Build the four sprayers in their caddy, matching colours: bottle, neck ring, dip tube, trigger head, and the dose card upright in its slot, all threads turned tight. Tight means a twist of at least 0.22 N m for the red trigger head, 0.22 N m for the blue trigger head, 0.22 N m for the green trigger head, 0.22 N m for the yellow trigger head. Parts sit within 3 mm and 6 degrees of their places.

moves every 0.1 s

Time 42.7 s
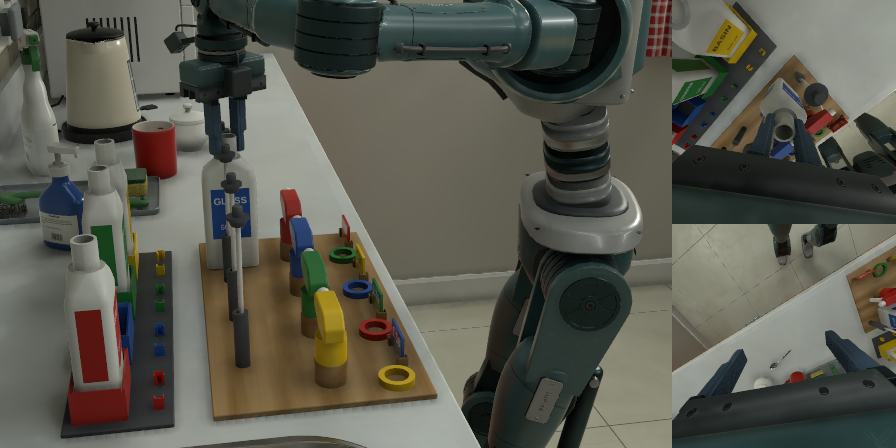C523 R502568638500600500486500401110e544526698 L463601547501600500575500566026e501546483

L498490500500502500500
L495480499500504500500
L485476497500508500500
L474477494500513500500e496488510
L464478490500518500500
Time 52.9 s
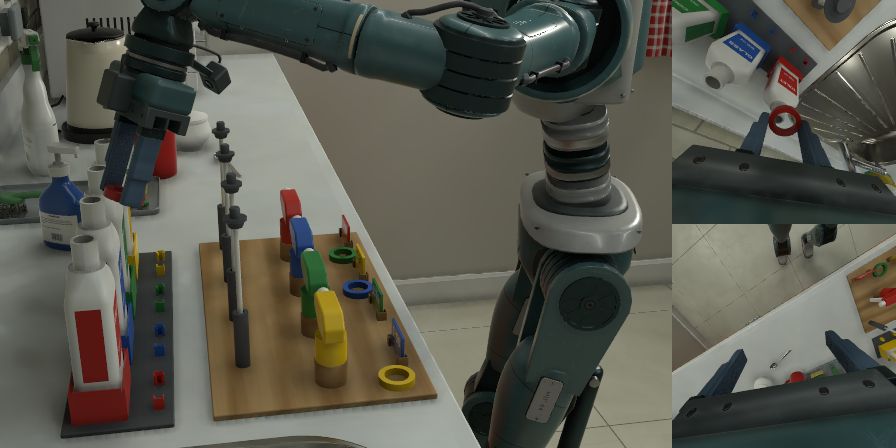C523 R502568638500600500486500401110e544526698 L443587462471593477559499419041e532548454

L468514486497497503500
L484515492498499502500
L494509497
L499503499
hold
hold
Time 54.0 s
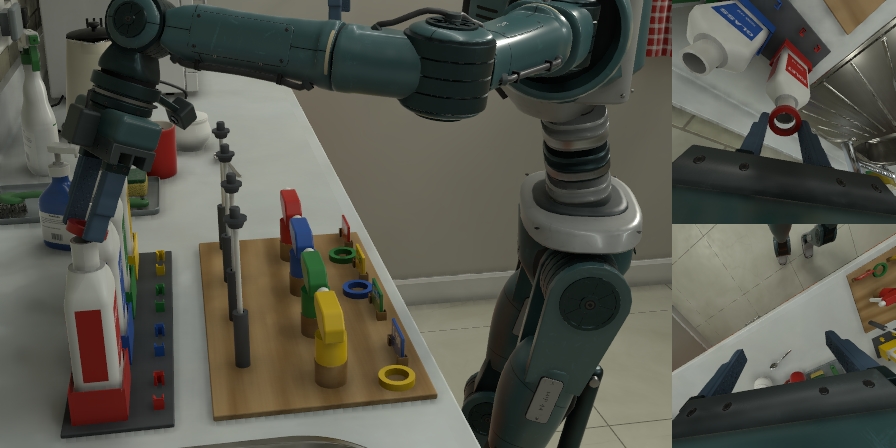C523 R502568638500600500486500401110e544526698 L436594458469592475560498420041e526550457

L497502497501500498500
L497502498507499491500
L498504499513500483500
L499505500514500482500
L500506501512500483500
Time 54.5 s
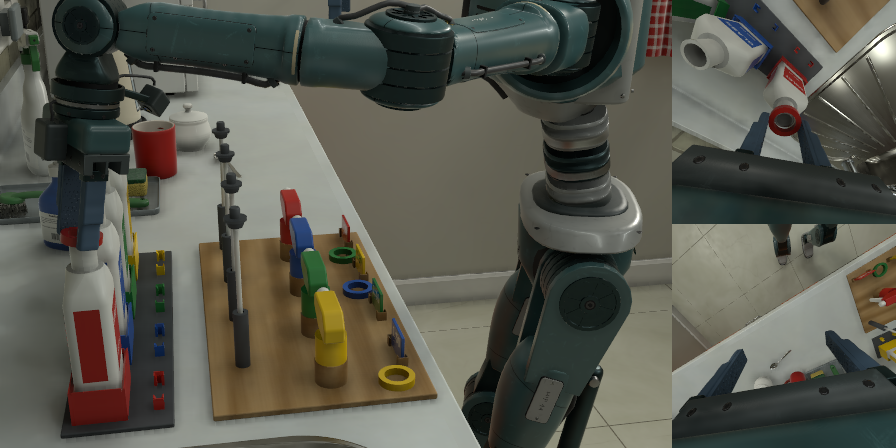C523 R502568638500600500486500401110e544526698 L435596457489599490561498421041e516549465

L501504501508500488500
L501502501
hold
hold
L500500499501500500500
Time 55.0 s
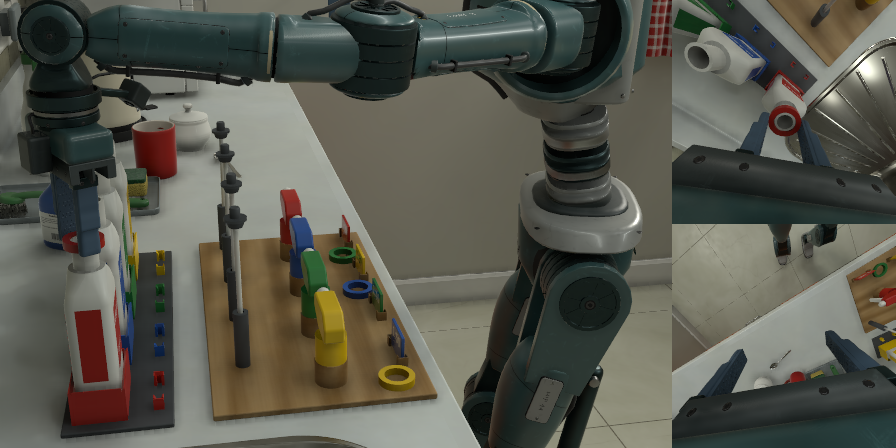C523 R502568638500600500486500401110e544526698 L436597457500600497561498421041e509548472

hold
L500501500
L500505500500500499500
L500509500501500498500
L500511501
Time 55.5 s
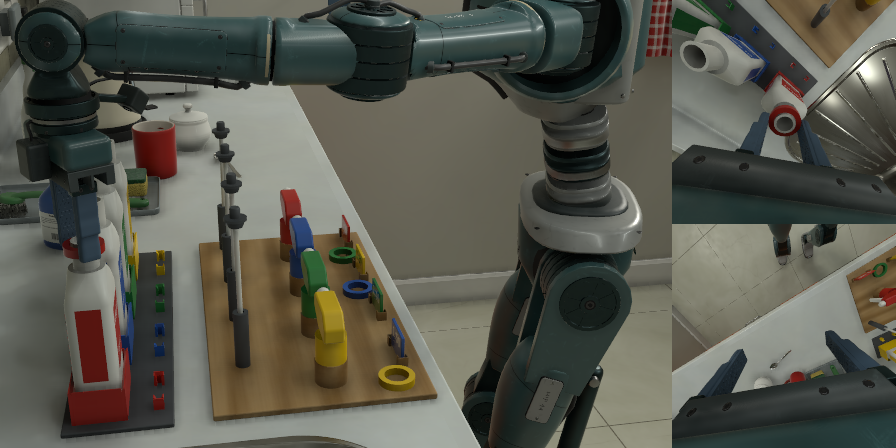C523 R502568638500600500486500401110e544526698 L436599457502600499560498420041e508549473

L500509500
L500507499
L500505499
hold
hold
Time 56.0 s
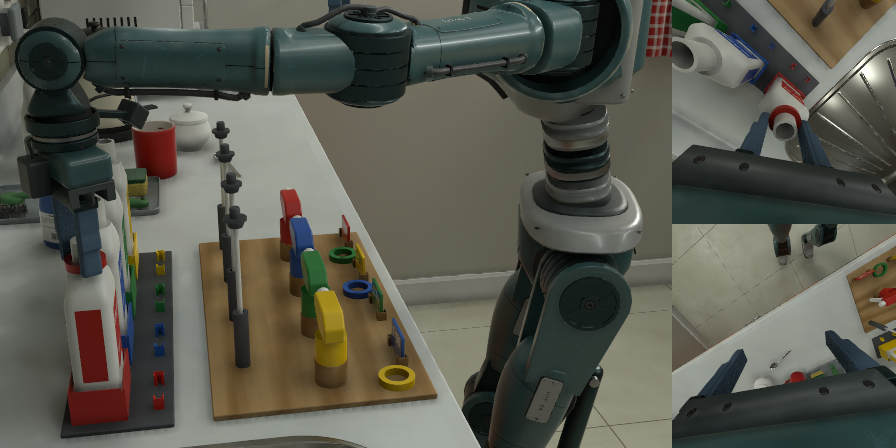C523 R502568638500600500486500401110e544526698 L436603457502600499560498420041e508551473

L500500500500500500511
hold
hold
hold
hold
hold
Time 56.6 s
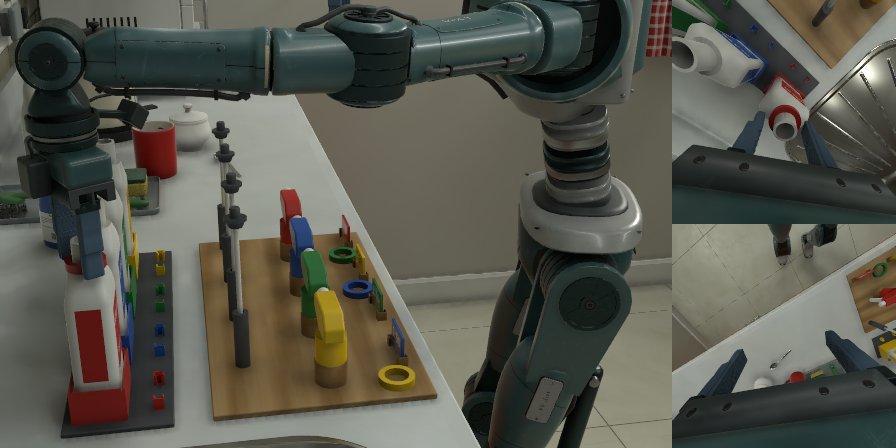C523 R502568638500600500486500401110e544526698 L436603457502600499560498420052e508551473

L500487500
L501475500
L504476501
L510482500
L524485499
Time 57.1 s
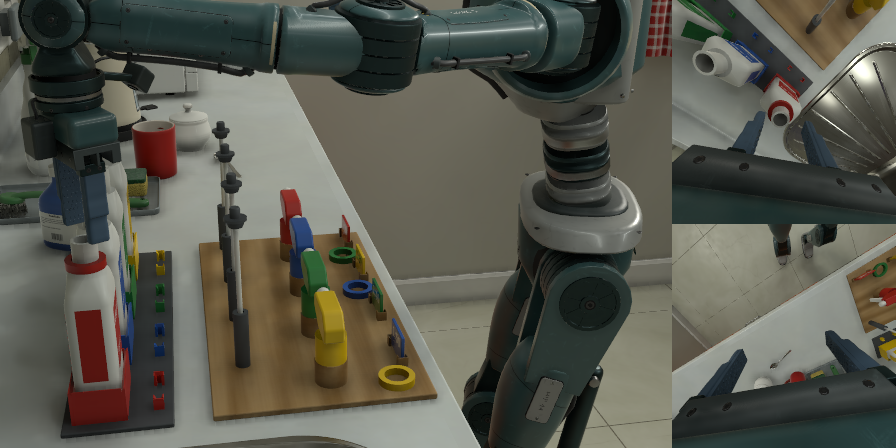C523 R502568638500600500486500401110e544526698 L439592458502600499560498420052e510547471

L539487500500501500500
L551493500500504500500
L558501501501507500500
L559511502501508500500
L558518504501509499500
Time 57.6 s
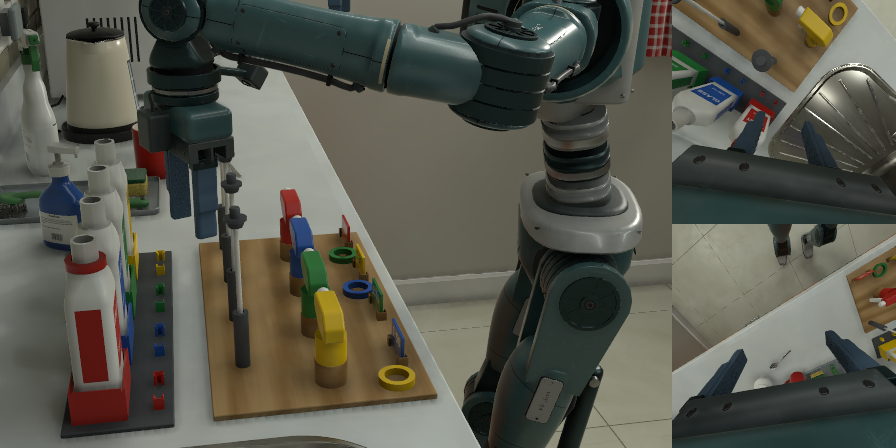C523 R502568638500600500486500401110e544526698 L468593458500600499552499414052e538550451

L557522505501510499500
L556524507500511499500
Re500500500 L555526508500512499500e552507493
L554528509501512499500e552508497
L550533510501511499500
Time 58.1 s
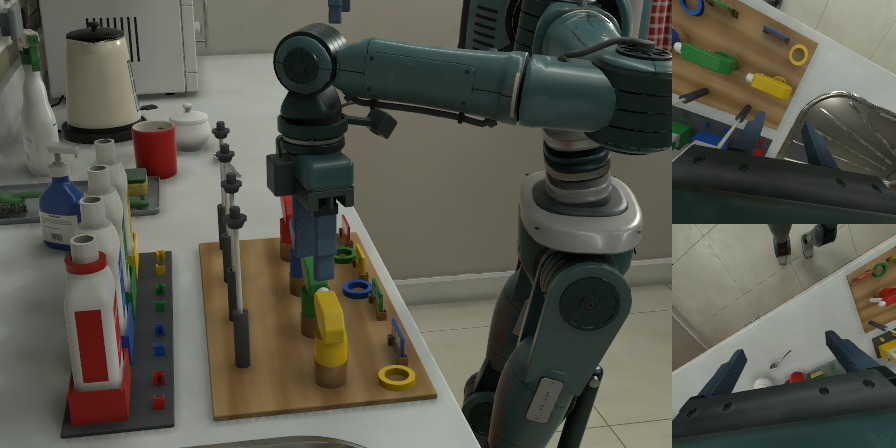C523 R502568638500600500486500401110e544526698 L499607463501600499532499405052e568554445

L546539510501511499500
L539544509501509500500
Re500500500 L532547508500508500500e526499505
L523539507500506500500e515499503
L515529505501503500500e507500503
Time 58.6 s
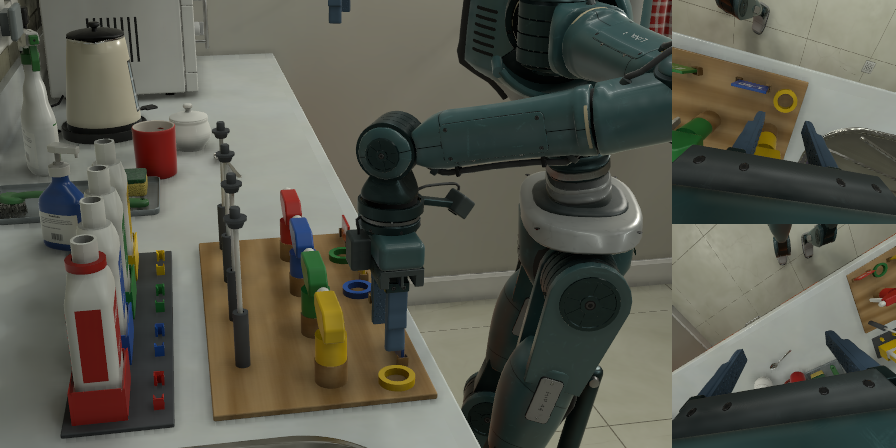C523 R502568638500600500486500401110e544526698 L517629468501600500518499402052e585554447

L508516502
L503505501500501500500
hold
hold
L499508499
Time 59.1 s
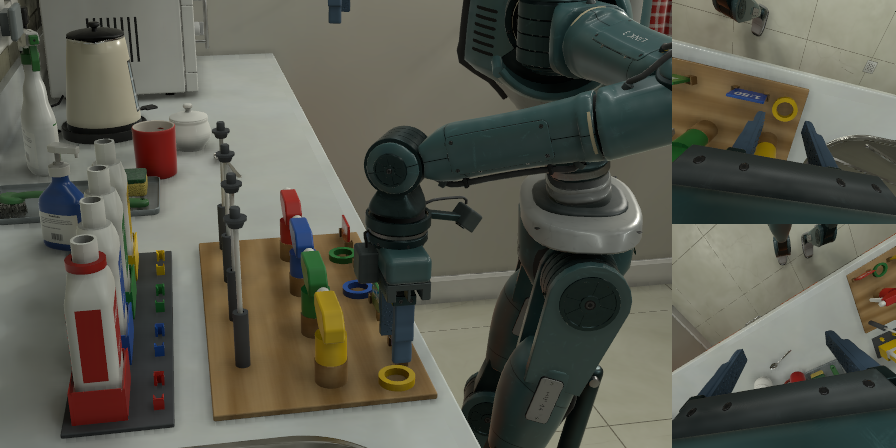C523 R502568638500600500486500401110e544526698 L518632468501600500517500401052e586554447

L498518499
L499522499
L499521499
L500515500
L500509500
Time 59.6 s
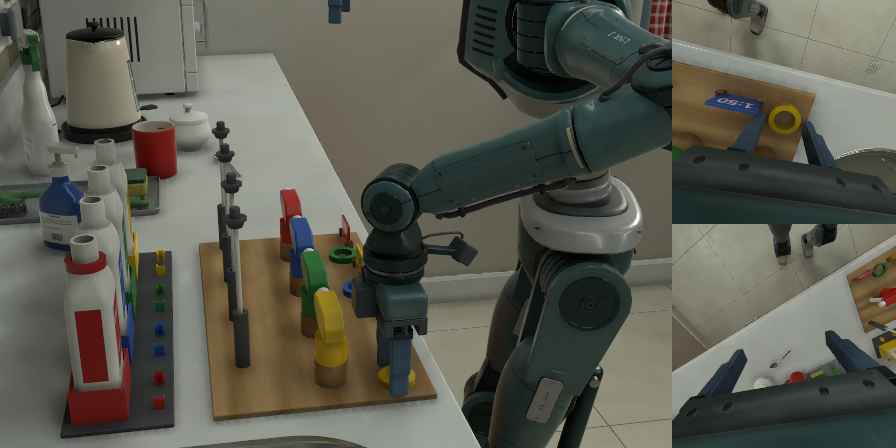C523 R502568638500600500486500401110e544526698 L518642468501600500517500401052e580553446

L500504500
hold
hold
L500500500500500500460
L500500500500499500460
L500500500500499500460
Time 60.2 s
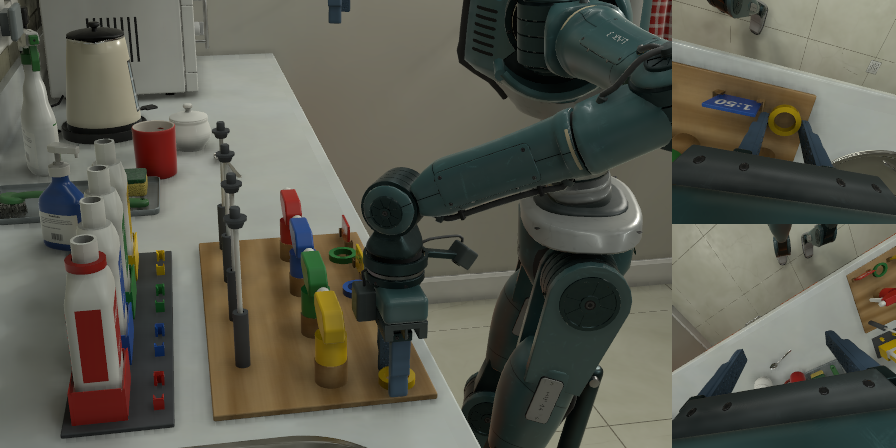C523 R502568638500600500486500401110e544526698 L518643468501600500517500401042e580553446

L500500500500500500490
L500500500500500500490
L500500500500500500490
hold
hold
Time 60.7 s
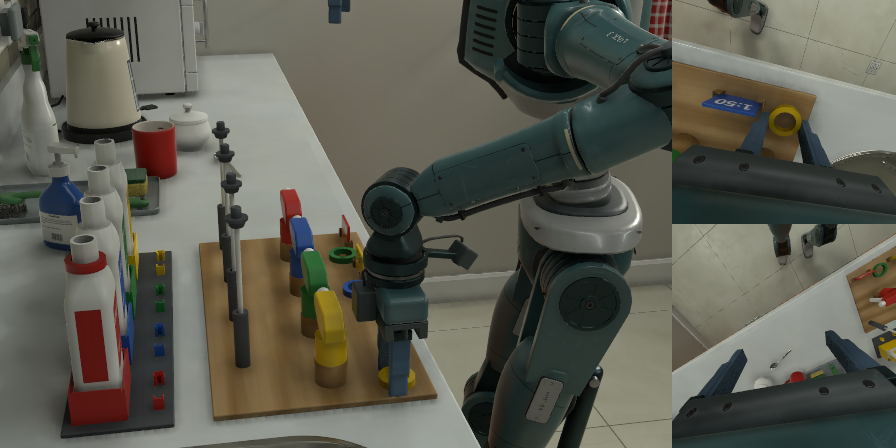C523 R502568638500600500486500401110e544526698 L518643468501600500517500401041e580553446

hold
hold
L499486500e507502501
L498470501e512504503
L493457505
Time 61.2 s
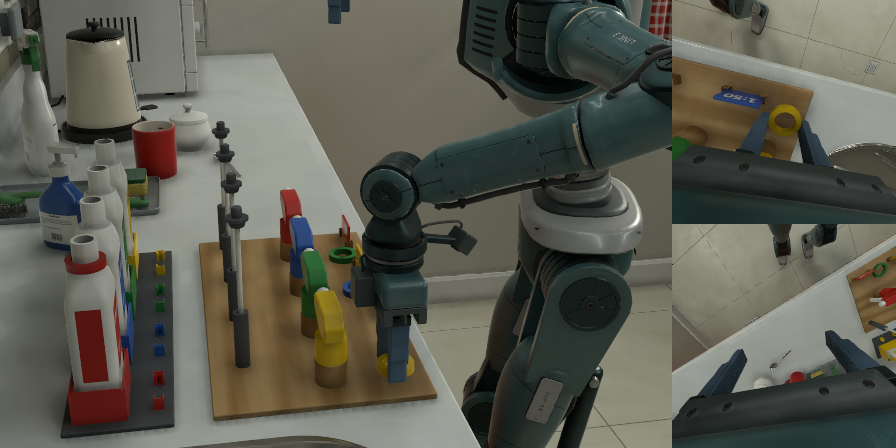C523 R502568638500600500486500401110e544526698 L517636468501600500517500401041e583554447

L487449508
L482448511500500499500
L478448515e477504496
L474451518
L470454521
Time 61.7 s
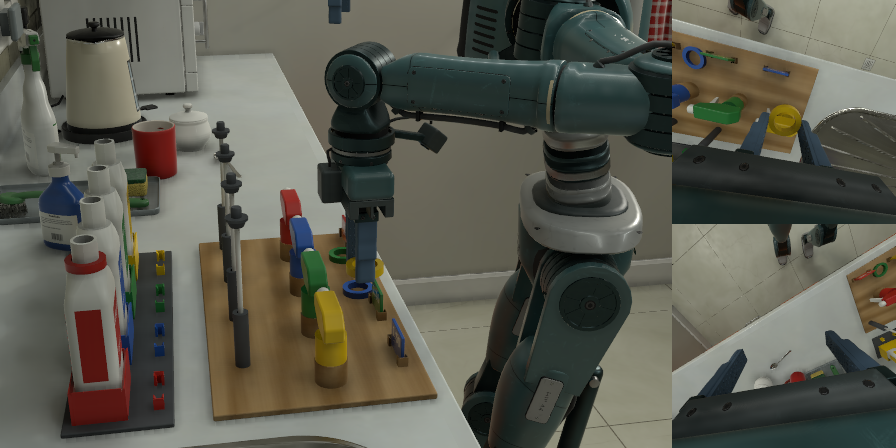C523 R502568638500600500486500401110e544526698 L507609475501600499517499402041e575555446

L466460527500501501500
L462467531500501503500
L458475535499501505500
L457482537499502506500
L456485538499502507500
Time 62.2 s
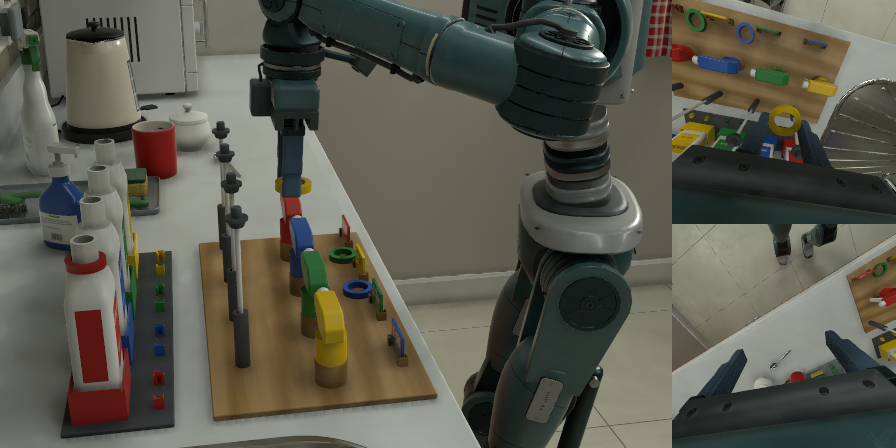C523 R502568638500600501486500401110e544526698 L485592492495600498515499401041e546551448

L455487538499502508500e453490518
L455489538499502509500e456489521
L455489538499502509500e458490524
L453492537499503509500e460491527
L452495537499503510500
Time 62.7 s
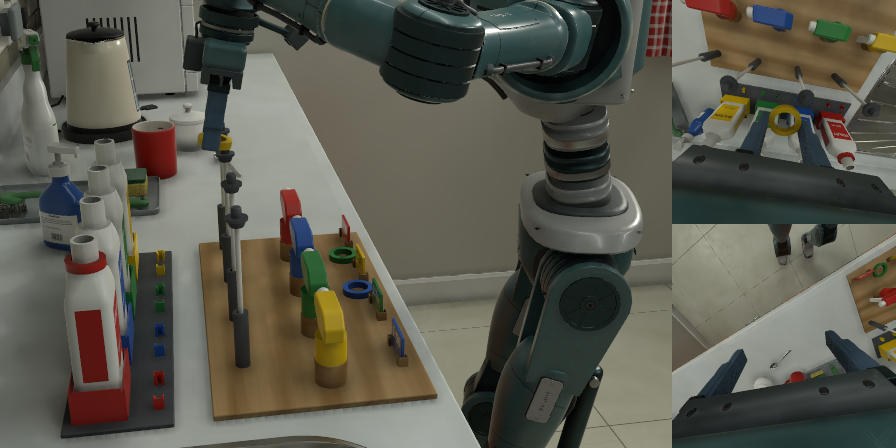C523 R502568638500600501486500401110e544526698 L460586513480598496511498401041e521545461

L452498537499502510500
L453500536500502509500
L452502536500503508500
L453505535499502507500
L456507533499502507500
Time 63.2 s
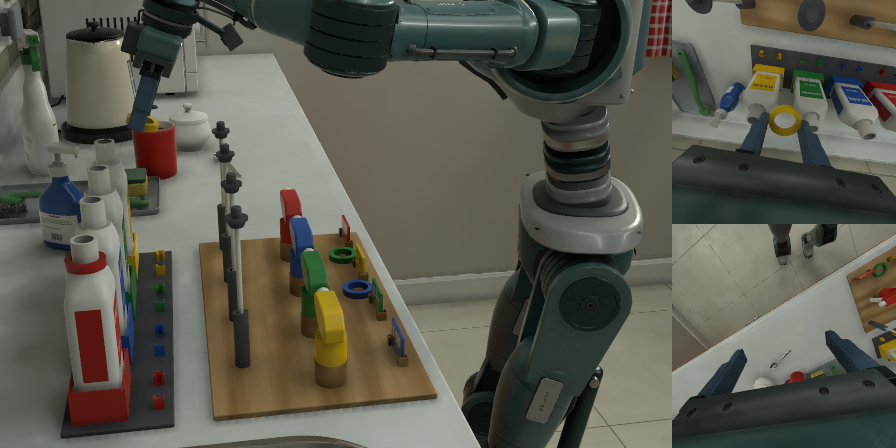C523 R502568638500600501486500401110e544526698 L433586533465594496507498400041e503544481

L461508529500502506500
L474511518
L487512508500500502500
L495508502
hold
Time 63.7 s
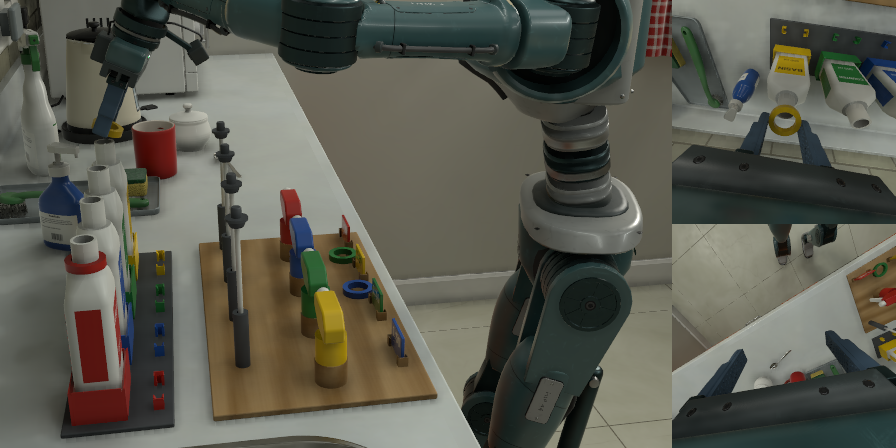C523 R502568638500600500486500401110e544526698 L421591542460592496506498400041e496547492

hold
hold
L500502500
L501505500
L500507500
L499506500
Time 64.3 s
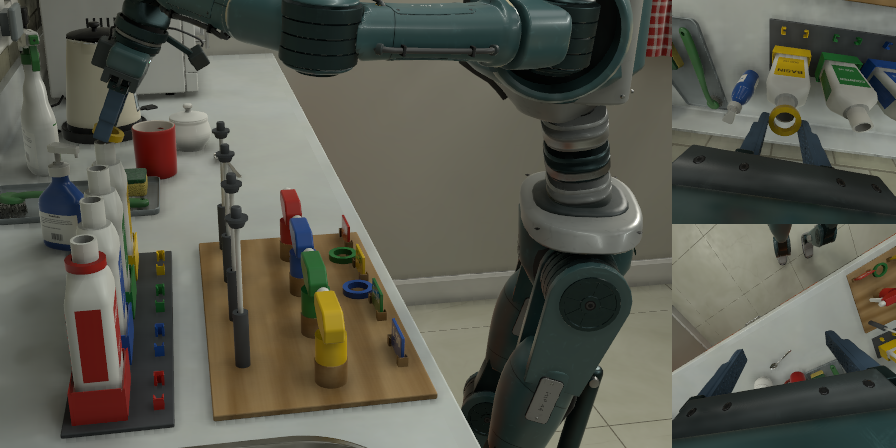C523 R502568638500600500486500401110e544526698 L421593542460592496506498400041e496547492

L497504500
L496502499500500497500
L496502499501500488500
L497503500501500480500
L499505501501501478500
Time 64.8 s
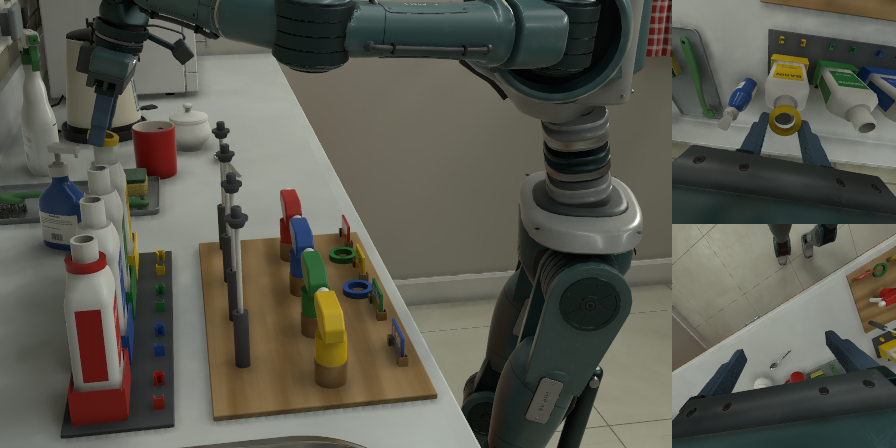C523 R502568638500600500486500401110e544526698 L419595542476597497506499400041e493547500

L501506501501500480500
L502505500501500485500
L501503500500500493500
L500501499
hold
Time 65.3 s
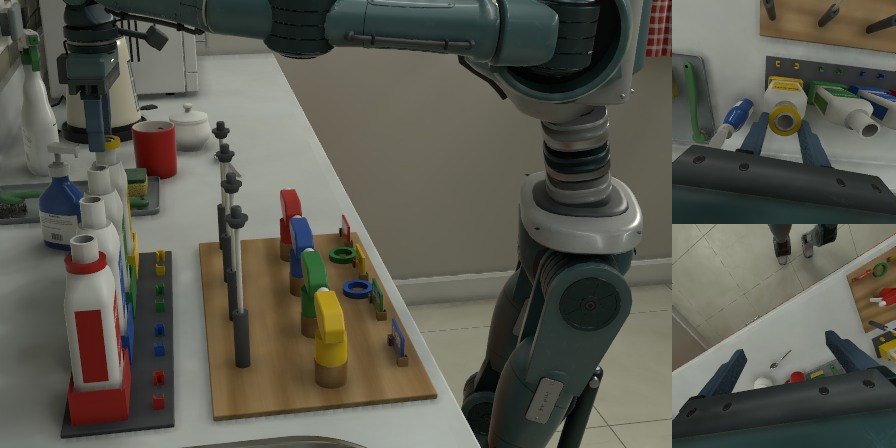C523 R502568638500600500486500401110e544526698 L420597542499600498505498400041e490547516

hold
hold
L500504500500500499500
L501509500500500498500
L500511500
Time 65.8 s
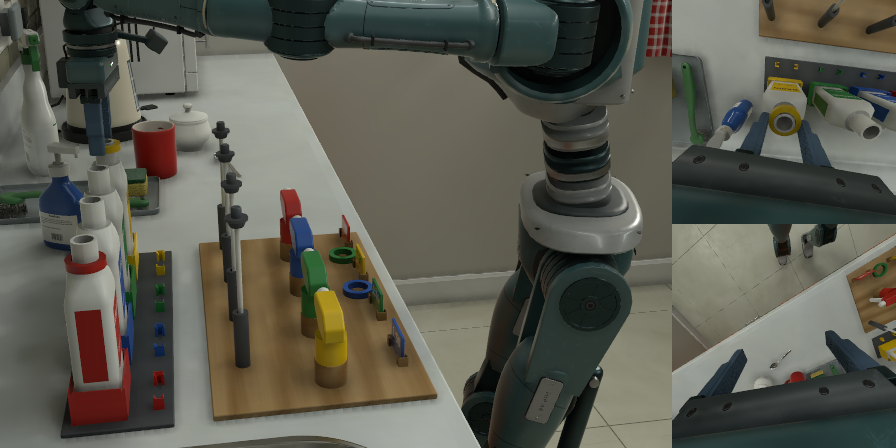C523 R502568638500600500486500401110e544526698 L420599542500600498505498400041e490548517

L499509500
L500507500
L501505500
L500503499
hold
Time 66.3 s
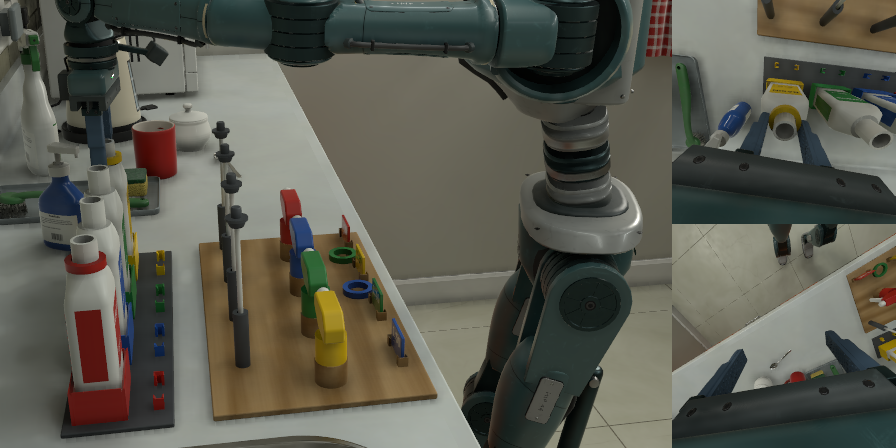C523 R502568638500600500486500401110e544526698 L420602542500600498505498400041e490550517

hold
hold
L500500501500500500511
hold
L500500500
hold
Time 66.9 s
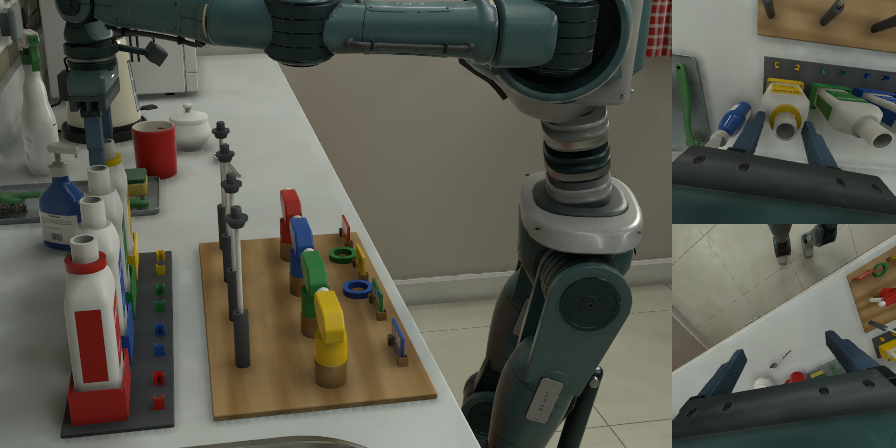C523 R502568638500600500486500401110e544526698 L420602542500600498505498400052e490550517

hold
hold
L500488500
L501475500
L504470501
L509472501
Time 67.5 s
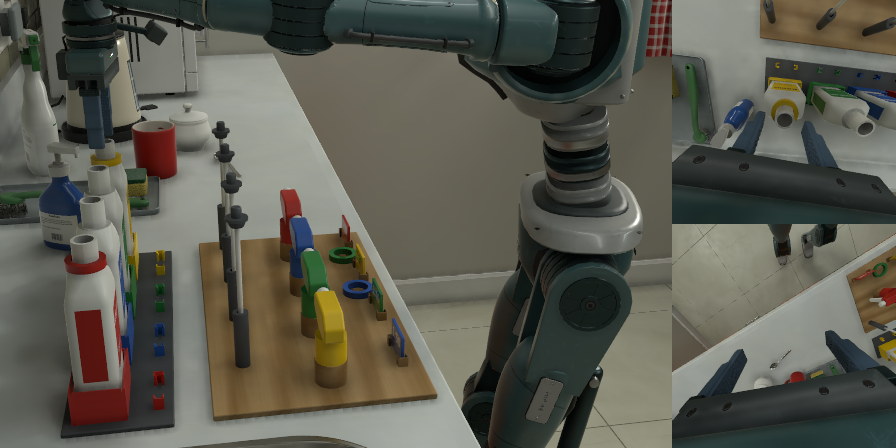C523 R502568638500600500486500401110e544526698 L421594542500600498505498400052e490546517

L520475502
L531479503500499499500
L541484504
L549491507501498500500
L554500507
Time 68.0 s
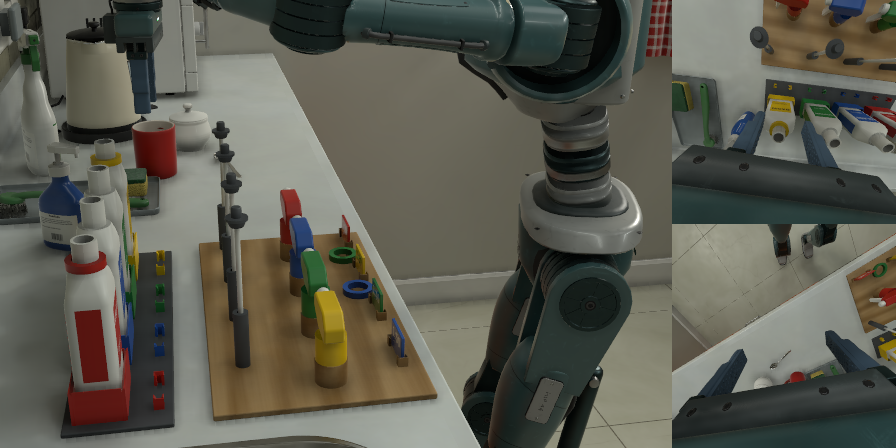C523 R502568638500600500486500401110e544526698 L439584545499600499507499400052e495543498

L556508507500498499500
L554514507500497498500e513505472
L554519507500497498500
L552523506500497499500
L550527506501497499500
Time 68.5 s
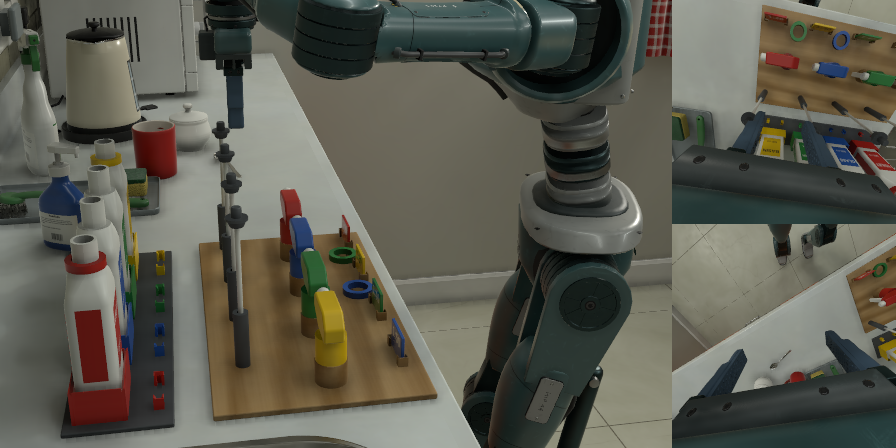C523 R502568638500600500486500401110e544526698 L469591548500600499512499401052e501546483

L547532505501498499500
L542538505500498499500
L538544504500498499500
L533546503500498499500
L529547502500498499500
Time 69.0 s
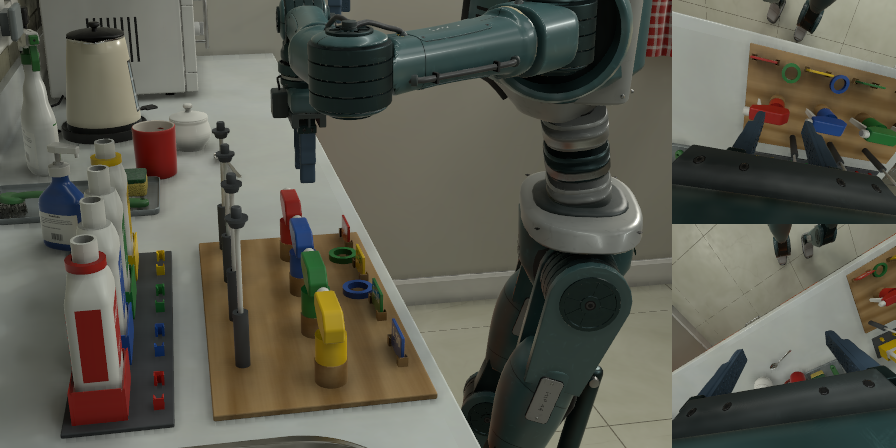C523 R502568638500600500486500401110e544526698 L492613551500600499516499401052e504556478

L527547502
L523539502e502517500
L517530502e501512501
L509517501
L504506500
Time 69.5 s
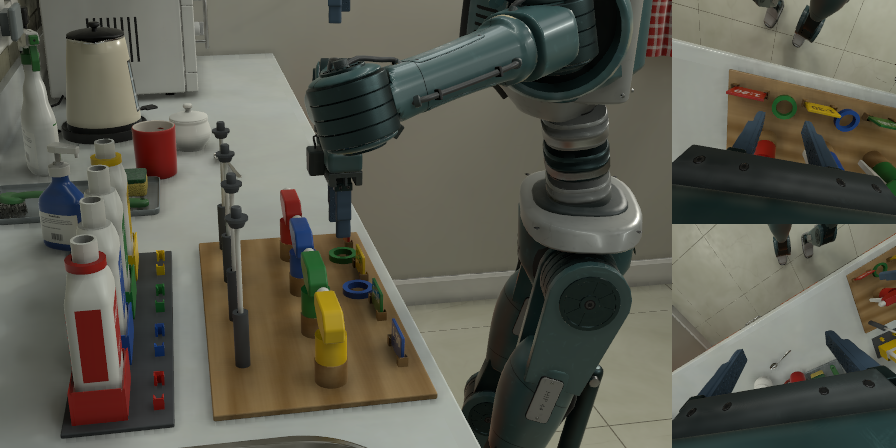C523 R502568638500600500486500401110e544526698 L502632551501600499517499401052e505565478

L501501500
hold
hold
L500505500
L499514500501499501500
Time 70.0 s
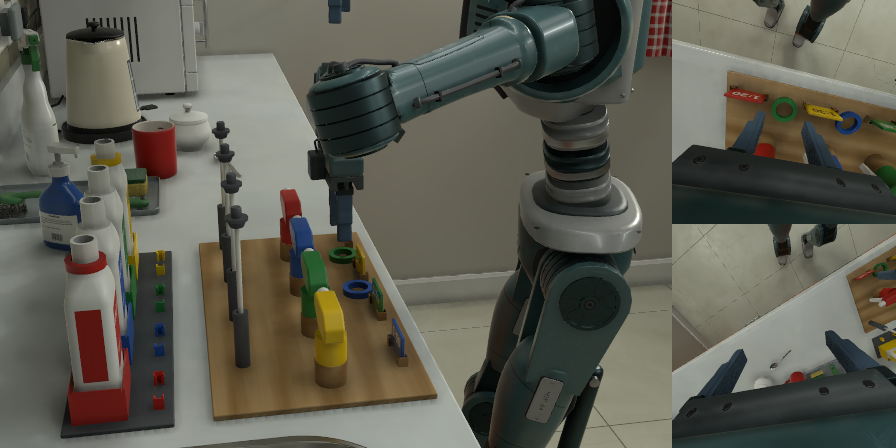C523 R502568638500600500486500401110e544526698 L503634552501600499517499401052e505566478

L499520500
L500522500500500500500
L500518500
L500512500
L499506500
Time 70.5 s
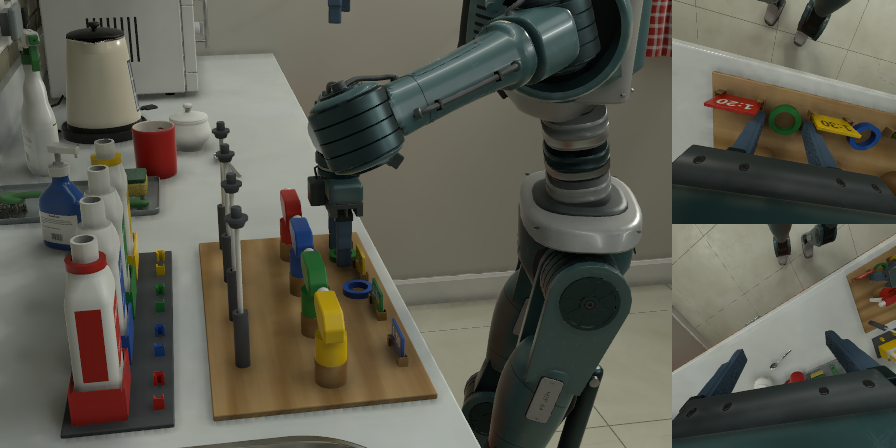C523 R502568638500600500486500401110e544526698 L503643551500600500517500401052e506571479

L500502500
hold
L501500500500500500460
L500500500500500500460
L500500500500500500460
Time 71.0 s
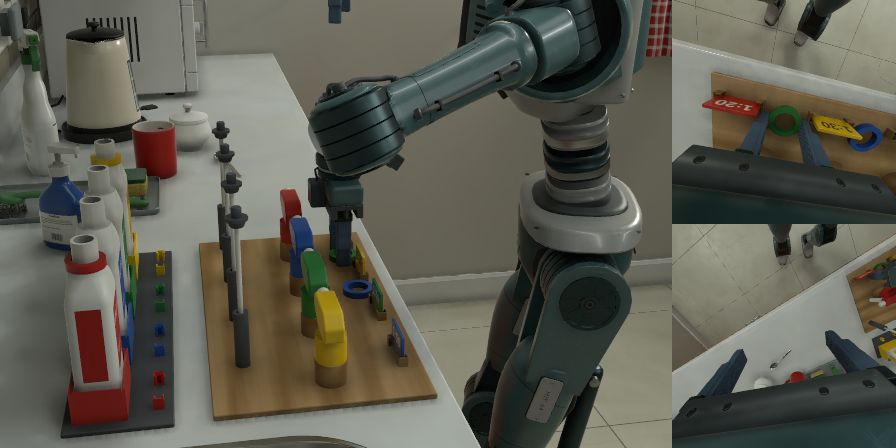C523 R502568638500600500486500401110e544526698 L503643551500600500517500401041e506571479

L500500500500500500490
L500500500500500500490
L500500500500500500490
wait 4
L499485500
L498468499
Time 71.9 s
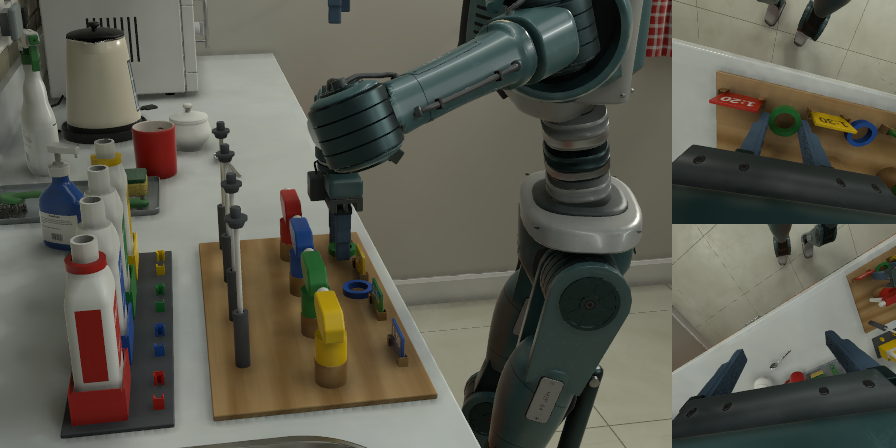C523 R502568638500600500486500401110e544526698 L502638551500600500517500401041e506570479

L494454496500500501500
L490446493
L485442491499499503500
L479444489498499505500e503470491
Re500501500 L472449485498499507500e506472491
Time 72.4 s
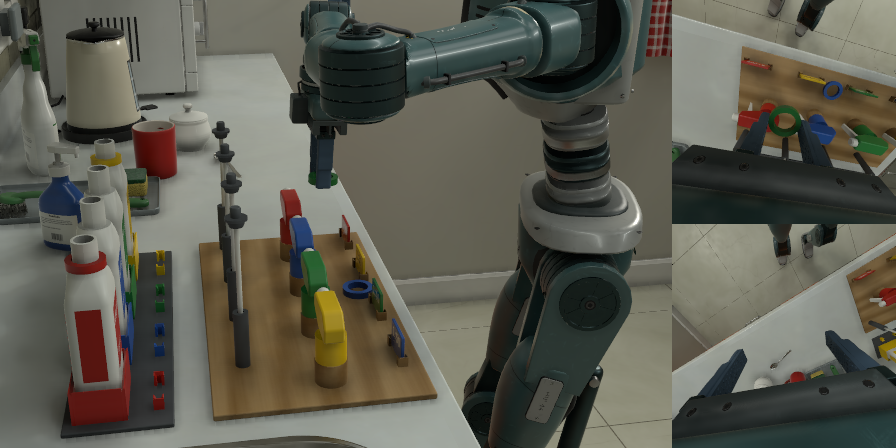C523 R502568638500600500486500401110e544526698 L494609547494600499518500402041e507555474

L465454481498498508500
L458459478498498509500
L453465477498498509500
L451470476498498509500
L449473475497498510500
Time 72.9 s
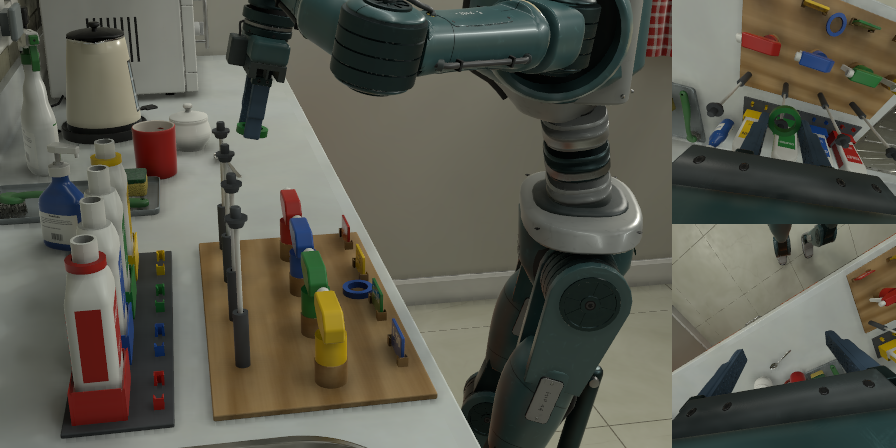C523 R502568638500600500486500401110e544526698 L469589534478597495522500402041e511547470

L446481475497498510500
L444489475498499509500
L443497475498499509500e497499503
L444503475498499508500e494498507
L447508476498499506500e492501509
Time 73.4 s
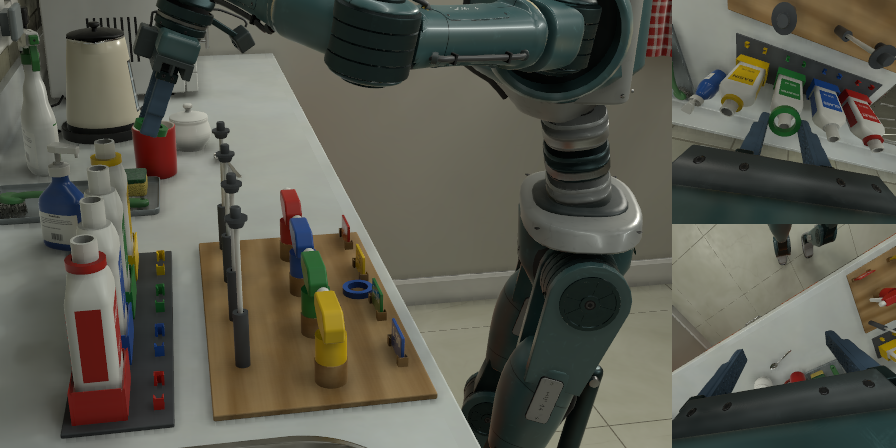C523 R502569638500600500486500401110e544526698 L438585520464593490524499403041e510545472

L453511479499499504500e490505511
L468514486499500503500e491507509
L484516493
L494511498500500501500
hold
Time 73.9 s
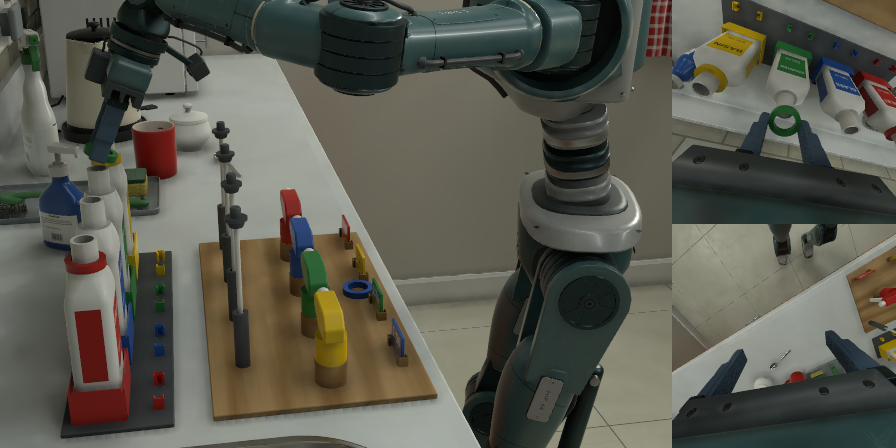C523 R502568638500600500486500401110e544525698 L426591514461591489525499403041e507548475

hold
hold
L500503501
L500506502
L500508501
L499507500
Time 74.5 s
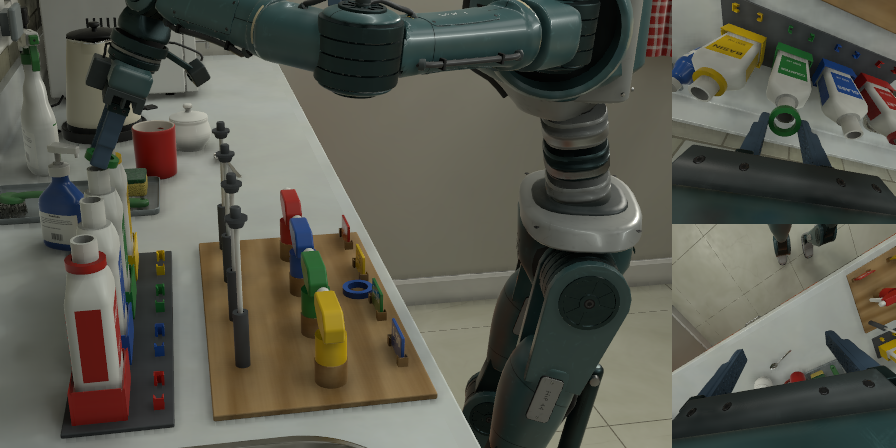C523 R502568638500600500486500401110e544525698 L426593515461591489525499403041e506549475

L497503499
L496501499500500497500
L496502499503500488500
L497504500505500480500
L499506500506500476500
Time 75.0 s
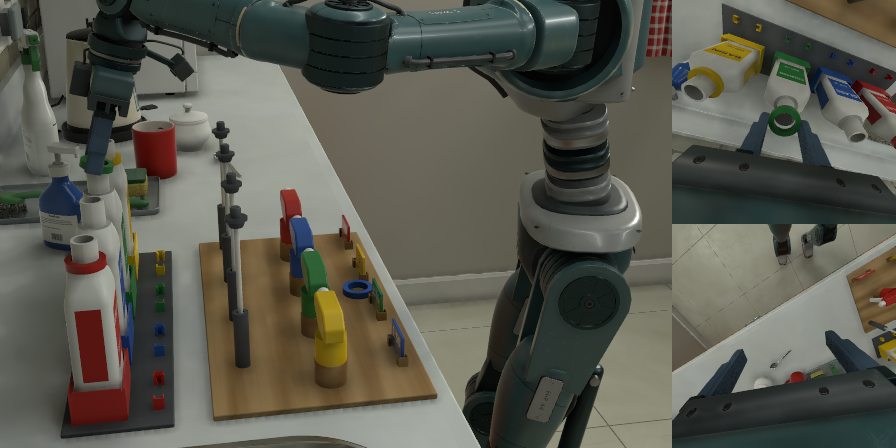C523 R502568638500600500486500401110e544525698 L425595514477597492525498403041e502549482

L502506501506500478500
L502504501504500487500
hold
hold
hold
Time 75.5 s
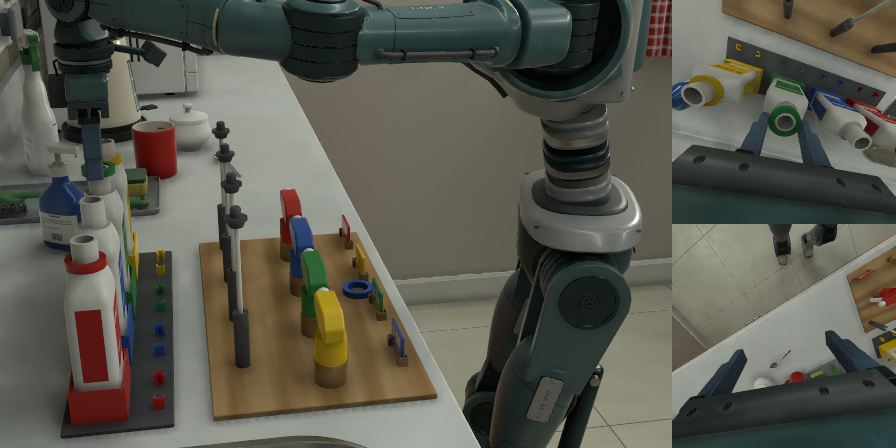C523 R502568638500600500486500401110e544525698 L425597514499600498525499403041e497549491

hold
hold
L500504500500500499500
L501509500500500498500
L500511500
L500510500
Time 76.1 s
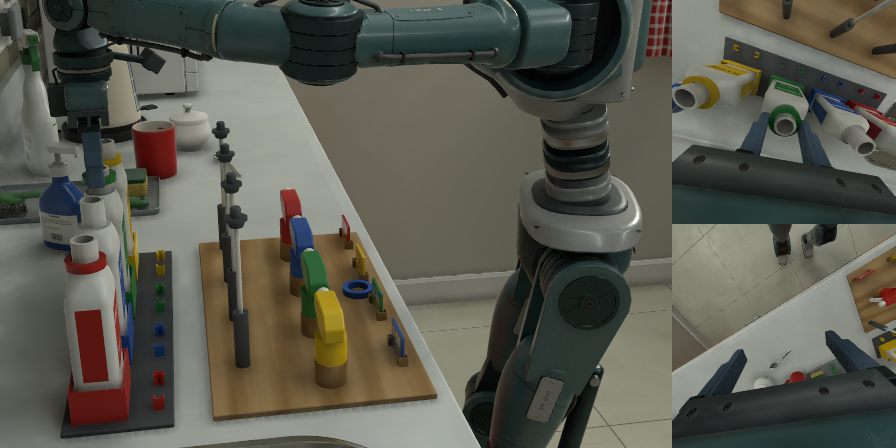C523 R502568638500600500486500401110e544525698 L425600514500600498525498403041e496550492

L500508500
L500505500
hold
L500501500
hold
L500500500
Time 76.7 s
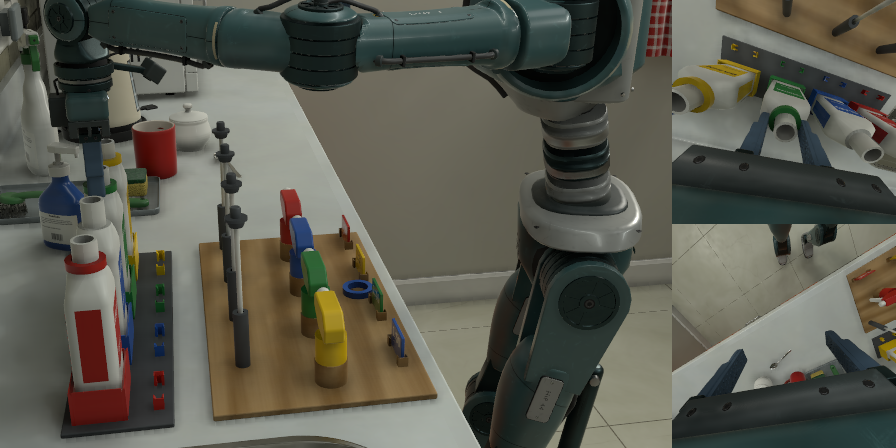C523 R502568638500600500486500401110e544525698 L425603514500600498525498403041e496551492

L500500500500500499511
hold
hold
hold
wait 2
L500488500
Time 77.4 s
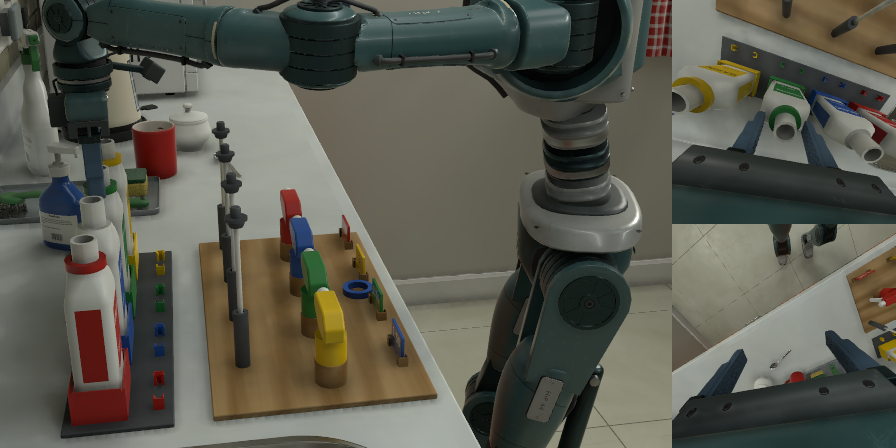C523 R502568638500600500486500401110e544525698 L425603514501600498525498403052e496551493

L501476500
L503471501
L509472501
L523474502500501500500
L537479504
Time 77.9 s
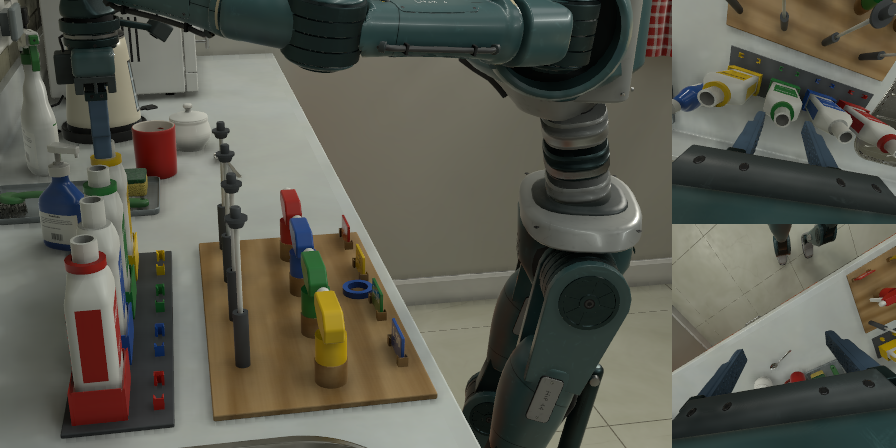C523 R502568638500600500486500401110e544525698 L430588515501600498524498403052e498545488

L547486505
L554493506501501500500
L556501507501502499500
L556508506500502499500
L554514507
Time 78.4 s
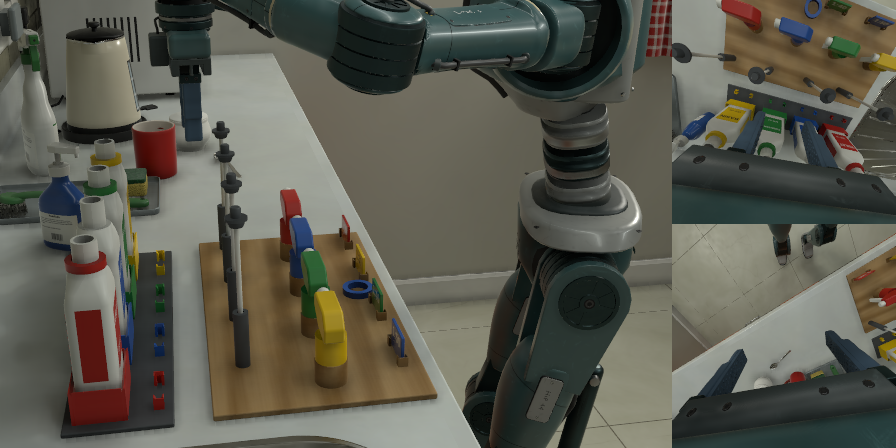C523 R502568638500600500486500401110e544525698 L459586518499600499522499402052e512547469

L554519507500501499500e524504478
L552524506500502499500
L548529506
L544536505501501498500
L541541504501502498500
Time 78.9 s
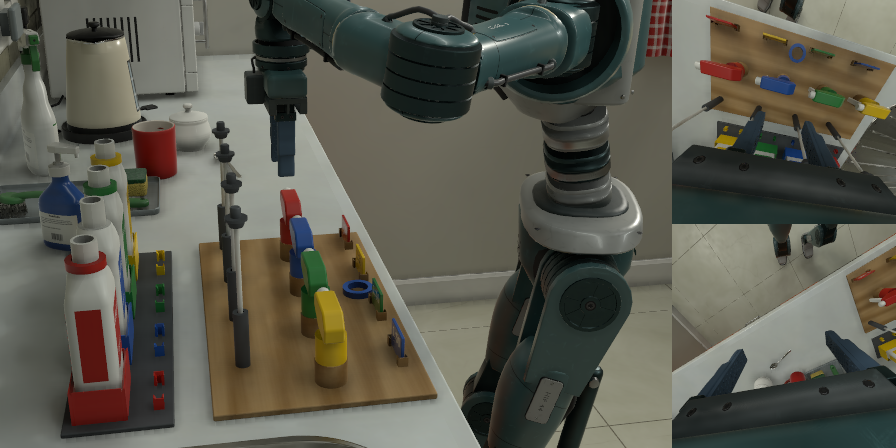C523 R502568638500600500486500401110e544526698 L486600522500600499519499402052e524551458

L537544504
L533545503
L529546503500501500500
L526545502
L520537502
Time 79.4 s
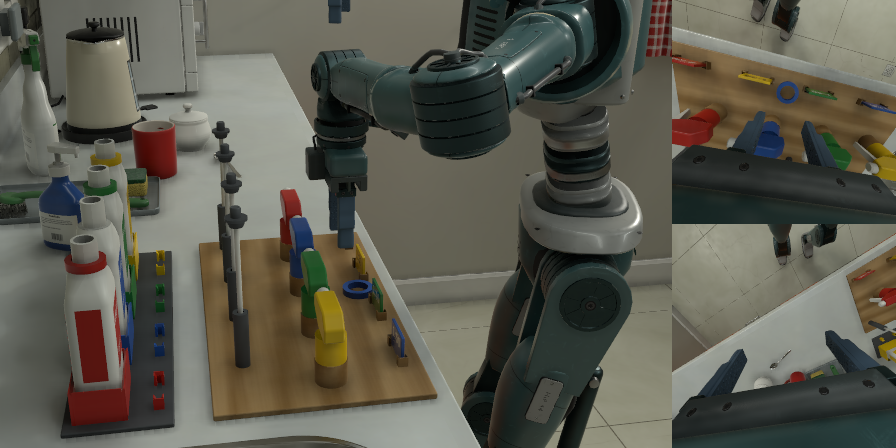C523 R502568638500600500486500401110e544526698 L505625523501600499517499401052e531559455

L513524501
L507513501
hold
hold
hold
